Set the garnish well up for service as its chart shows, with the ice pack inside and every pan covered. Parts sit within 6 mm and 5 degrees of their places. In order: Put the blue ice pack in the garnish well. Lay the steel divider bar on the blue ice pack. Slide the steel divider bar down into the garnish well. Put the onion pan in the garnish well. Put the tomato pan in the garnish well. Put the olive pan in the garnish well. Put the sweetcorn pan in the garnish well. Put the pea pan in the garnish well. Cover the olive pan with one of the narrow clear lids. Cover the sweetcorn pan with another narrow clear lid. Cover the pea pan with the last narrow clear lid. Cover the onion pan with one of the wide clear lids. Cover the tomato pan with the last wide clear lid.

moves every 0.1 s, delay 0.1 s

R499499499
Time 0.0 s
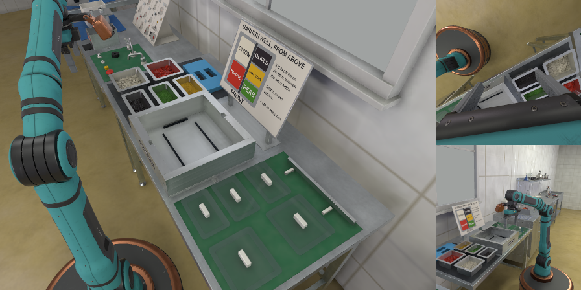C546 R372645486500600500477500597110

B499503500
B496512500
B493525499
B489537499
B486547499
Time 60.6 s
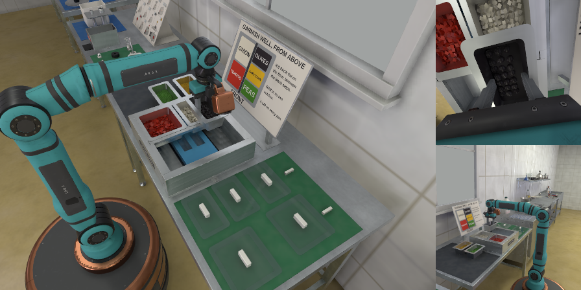C546 R492683464499600500587501550055

R535511477
R522513485
R511510493
hold
hold
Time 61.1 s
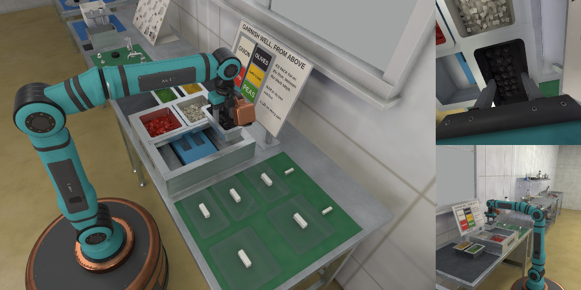C546 R506688455500600500587500550055

hold
hold
R499506499
R499515499
R499525499
R499531499
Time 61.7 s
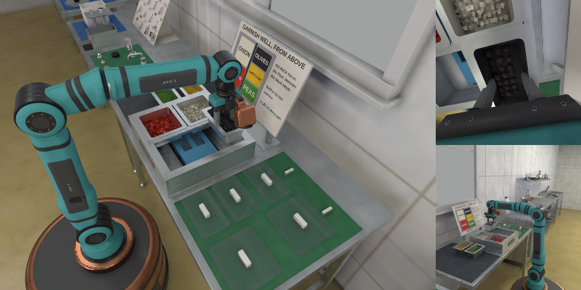C546 R507690455500600500587500550055

R499532499
R499531499
R499524499
R499518499
R499509500
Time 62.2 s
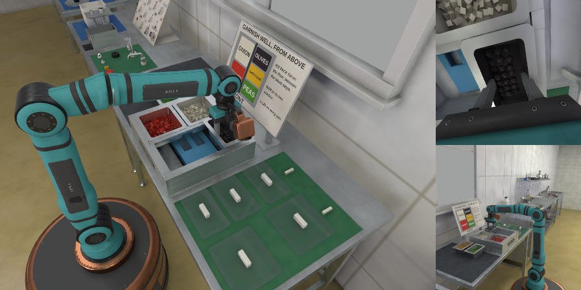C546 R507704455500600500587500550055

hold
hold
hold
R499499499500500500490
R499498499500500500490
R499498499500500500490
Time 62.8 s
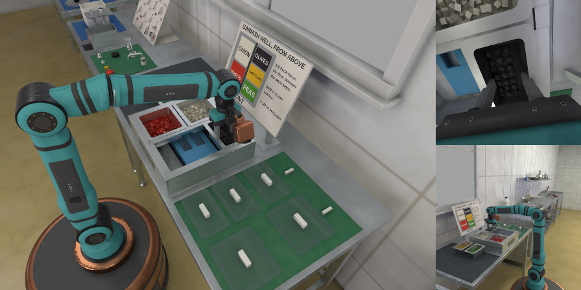C546 R507706455500600500587500550047

R499495500500500500493
R499489501
R498481504
R495476510
R491475518
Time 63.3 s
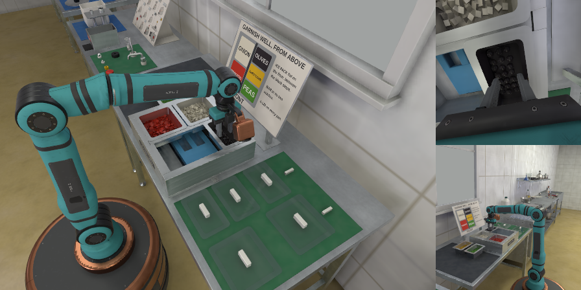C546 R506702456500600500587500550038

R485480531
R481487542
R476494552
R474497558
R472499562
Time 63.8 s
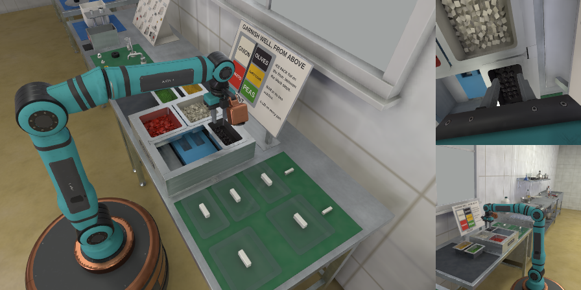C546 R501696468500600499587500550038

R471499563501500500500
R471499564
R471499564
R471499564
R471499564
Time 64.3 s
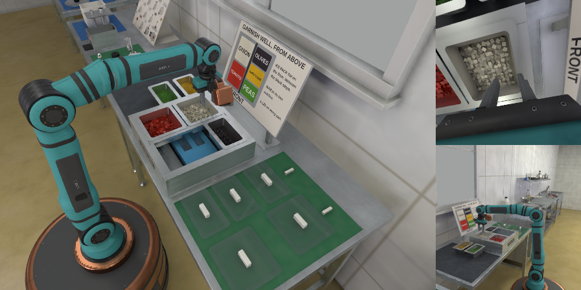C546 R489696495500600499587500550038

R471499564
R471498563
R471499563
R472500563
R472504562
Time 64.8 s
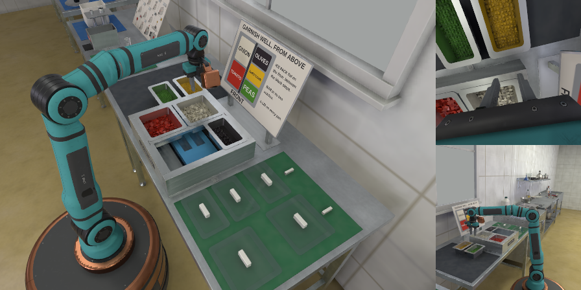C546 R477696522500600499587500550038

R473509559
R477516549
R482522537
R489525523
R494524513
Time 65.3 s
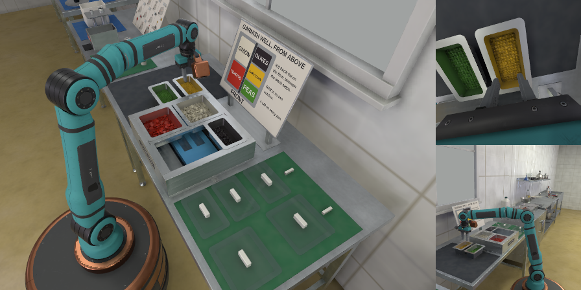C546 R467701545500600499587500550038

R497517505
R498509502
hold
R499499499
hold
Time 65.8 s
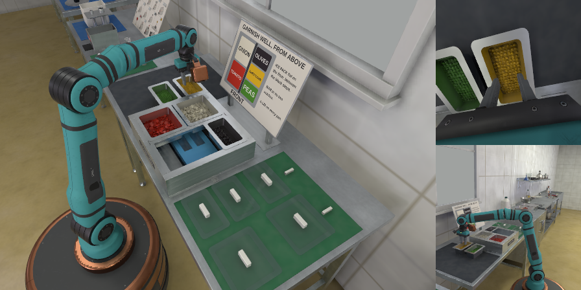C546 R466708548500600500587500550038

hold
R499506499
R499514499
R500521499
R500521499
R500514499
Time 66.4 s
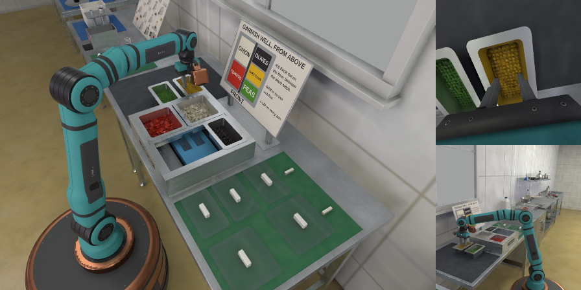C546 R466713548500600500587500550038

hold
hold
hold
hold
R499498499500500500520
hold
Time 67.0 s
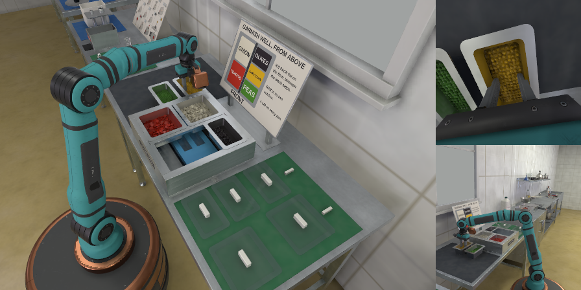C546 R466716548500600500587500550046

hold
hold
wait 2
R499487499
R499474499
R499455498
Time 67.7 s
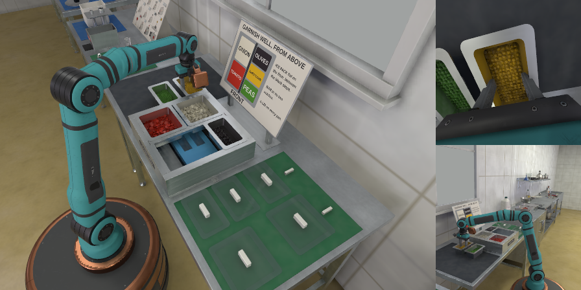C546 R466715548500600500587500550055

R500442497
R501437491
R502440483
R503449472
R505460461
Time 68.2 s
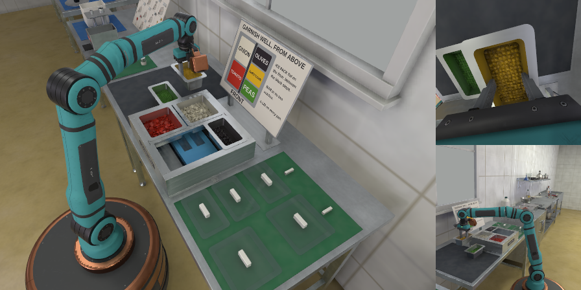C546 R466692545500600500587500550055

R507472448
R509483438
R509491432
R510495429
R510497428
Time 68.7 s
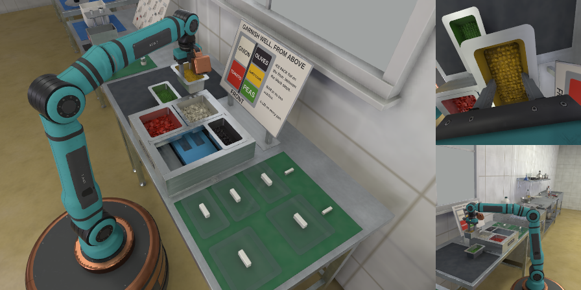C546 R470684522500600500587500550055

R510498427
R510498427
R510498427
R510498427
R510498427
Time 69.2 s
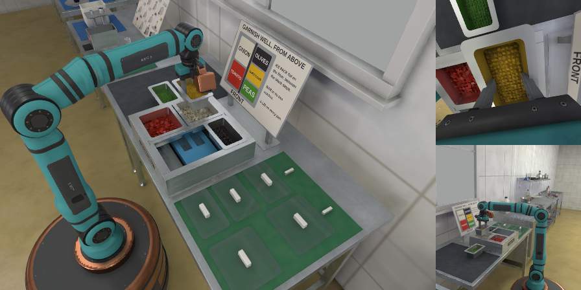C546 R475683490500600500587500550055

R510498426
R510498426
R510498427
R510499428
R510502432
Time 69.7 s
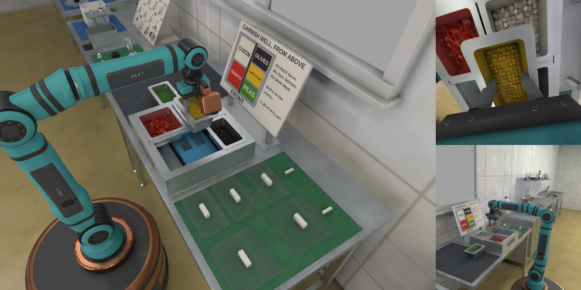C546 R479683462500600501587500550055

R509506439
R507511455
R504513470
R501510485
R500505494
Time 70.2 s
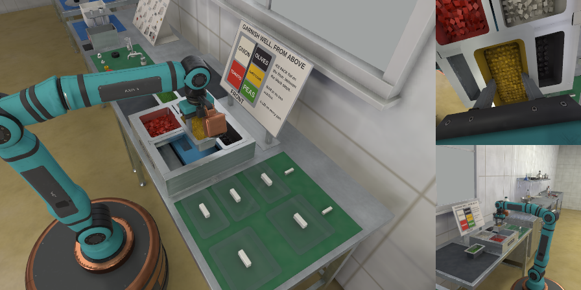C546 R482687442500600500587500550055

hold
hold
hold
R500506499
R500514499
R500525500
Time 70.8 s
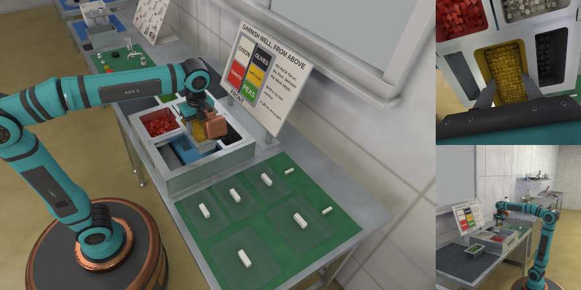C546 R483690441500600500587500550055

R500530500
R499533500
R499531499
R498525499
R499518500
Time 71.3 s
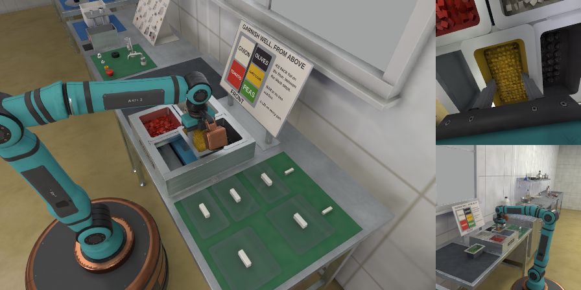C546 R483702441500600500587500550055

R499509500
hold
hold
R499499499500500500490
R499498499500500500490
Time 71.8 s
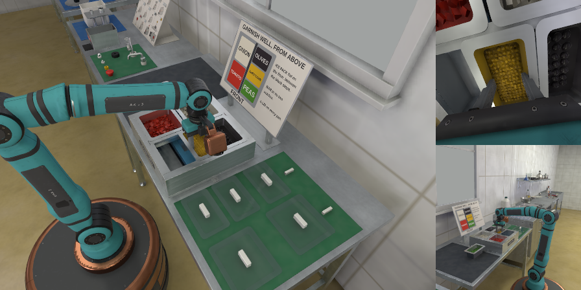C546 R483706441500600500587500550055

R499498499500500500490
R499496500500500500493
R498489502
R497481504
R494475510
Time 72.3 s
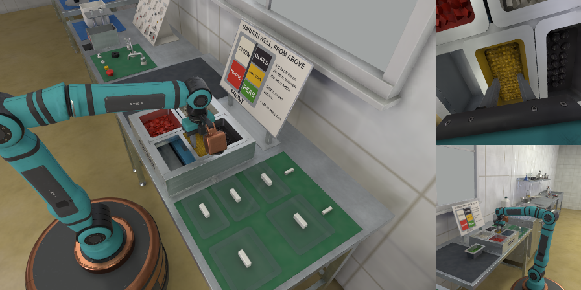C546 R483705441500600500587500550038

R490474517
R485480529
R479487540
R474494551
R471497557
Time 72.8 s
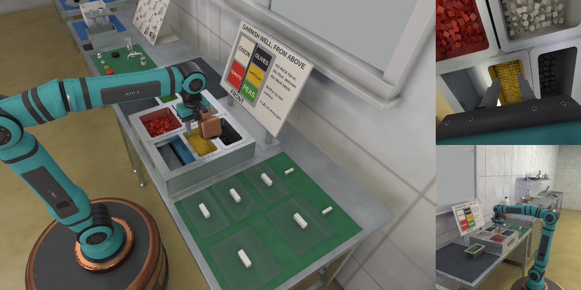C546 R476696454500600499587500550038

R469499561
R468499562
R468500563
R468500563
R468499563
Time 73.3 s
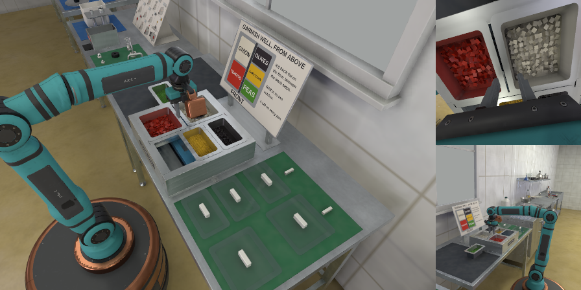C546 R464696480500600499587500550038

R468499563
R468499562
R468499562
R468499562
R468501562
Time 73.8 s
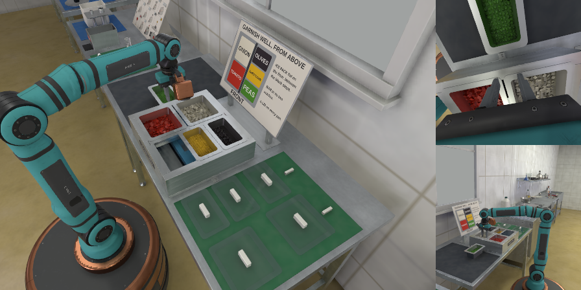C546 R452696503500600499587500550038

R469504561
R470509558
R475516548
R480523537
R487526523
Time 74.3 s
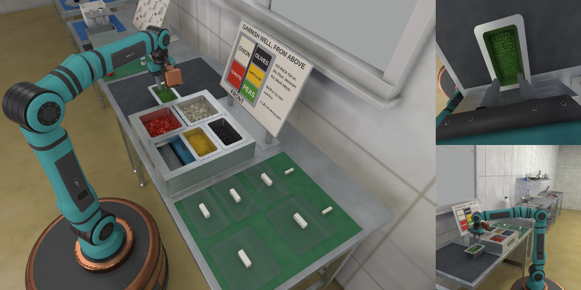C546 R439701528500600499587500550038

R493525513
R496517505
R498509501
hold
hold
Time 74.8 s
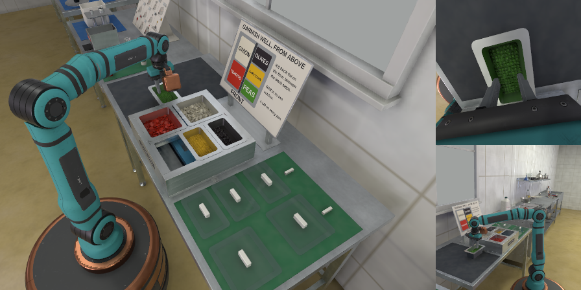C546 R437708532500600500587500550038

hold
R500507499
R500514499
R500521499
R500520499
R499514499
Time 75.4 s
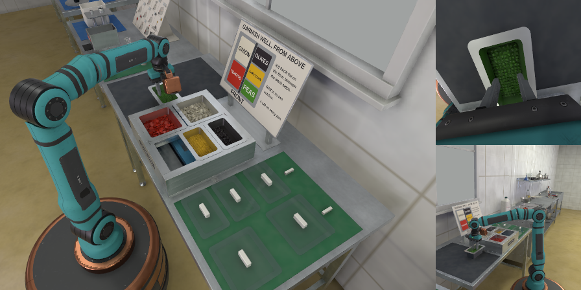C546 R438712532500600500587500550038

hold
hold
hold
hold
R500499499500500500520
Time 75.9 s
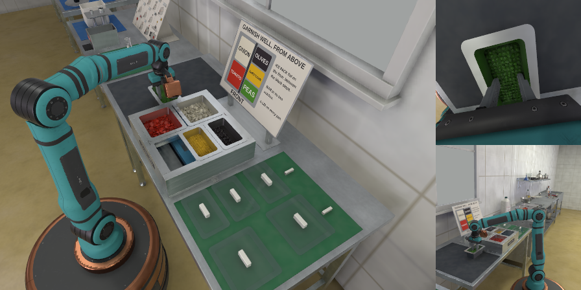C546 R437716532500600500587500550038

hold
hold
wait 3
R499487499
R499474499
R499455498
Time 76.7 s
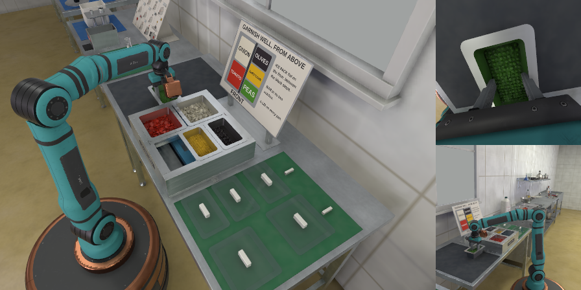C546 R438716532500600500587501550055

R500443497
R501438491
R502440484
R504450473
R506460463
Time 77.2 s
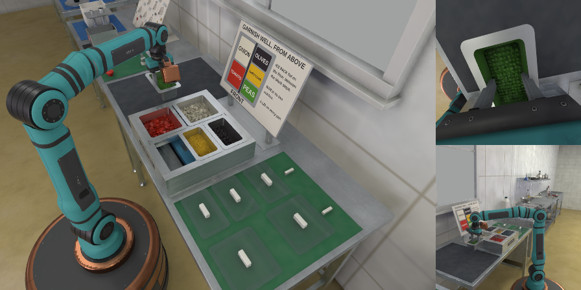C546 R438695530500600500587500550055

R509472450
R511482440
R512490433
R513495430
R513497429
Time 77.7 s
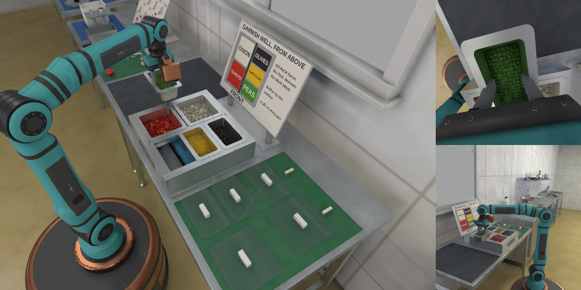C546 R442684510499600500587500550055

R513498429
R513499428
R513499428
R513498428
R513498429
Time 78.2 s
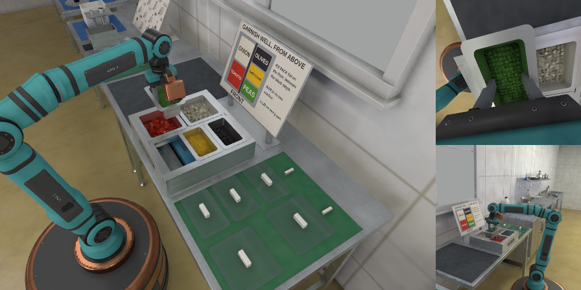C546 R448684480499600500587500550055

R513498429
R513499429
R513499428
R513500429
R512502434
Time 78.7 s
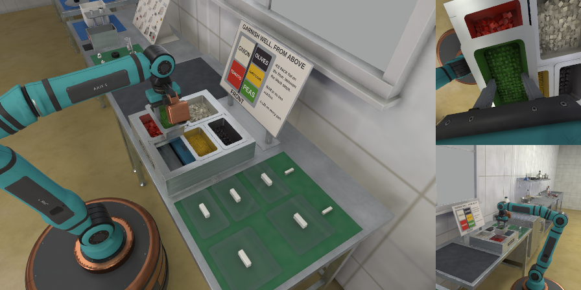C546 R454684451499600501587500550055

R511506441499500499500
R508511456
R505513471
R502510485
hold
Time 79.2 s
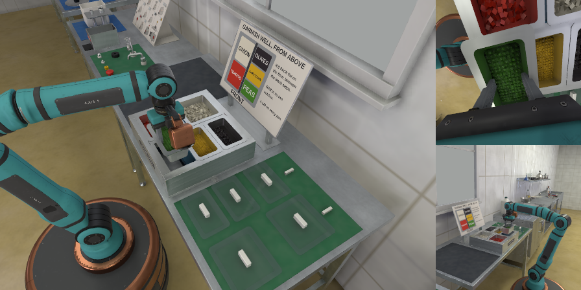C546 R458687429500600501587500550055

hold
hold
hold
R500507500
R500515500
R500525500
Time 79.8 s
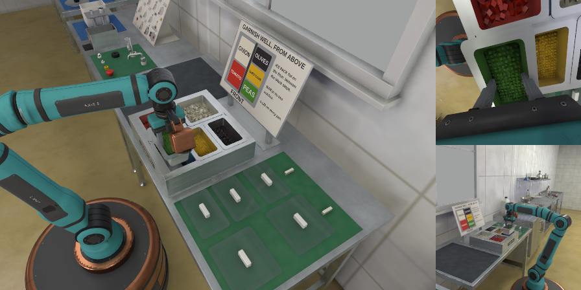C546 R459689427500600500587500550055

R499531500
R499532500
R498531500
R499525500
R499518500
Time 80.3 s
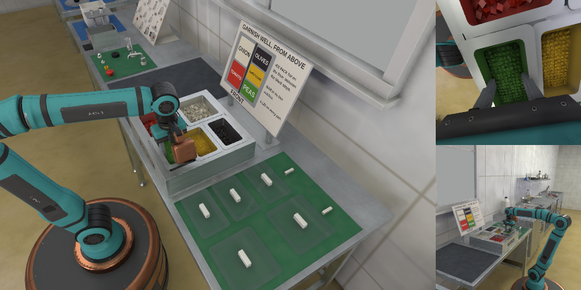C546 R459702427500600500587500550055

hold
R499503500
hold
hold
R499499500500500500490
R499498500500500500490
